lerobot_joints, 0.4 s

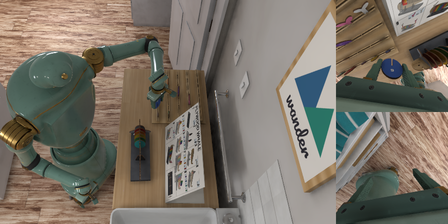R joints -4 5 -8 107 39 -112 45, 320 -221 610, 0 0 -100, 0 -100 0, 110. L joints 87 65 -66 121 138 -130 95, 424 301 978, 0 1 -100, -13 -99 -1, 52. Torso joints 268. Base. Camera 842 -410 2200, -24 48 -85, 85 52 5
{"right_j1.pos": -4.2, "right_j2.pos": 4.7, "right_j3.pos": -7.8, "right_j4.pos": 107.0, "right_j5.pos": 38.8, "right_j6.pos": -112.0, "right_j7.pos": 45.3, "right_grip.pos": 100, "left_j1.pos": 87.0, "left_j2.pos": 64.8, "left_j3.pos": -66.1, "left_j4.pos": 121.1, "left_j5.pos": 138.1, "left_j6.pos": -130.1, "left_j7.pos": 95.1, "left_grip.pos": 48, "t1.pos": 268.4, "forward.pos": 0.0, "left.pos": 0.0, "turn_left.pos": 0.0}

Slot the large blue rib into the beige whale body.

{"right_j1.pos": -4.2, "right_j2.pos": 4.8, "right_j3.pos": -7.9, "right_j4.pos": 106.7, "right_j5.pos": 38.8, "right_j6.pos": -111.5, "right_j7.pos": 45.2, "right_grip.pos": 100, "left_j1.pos": 91.4, "left_j2.pos": 43.9, "left_j3.pos": -68.3, "left_j4.pos": 116.1, "left_j5.pos": 141.8, "left_j6.pos": -135.8, "left_j7.pos": 90.4, "left_grip.pos": 41, "t1.pos": 269.7, "forward.pos": 0.1, "left.pos": 0.2, "turn_left.pos": 0.0}
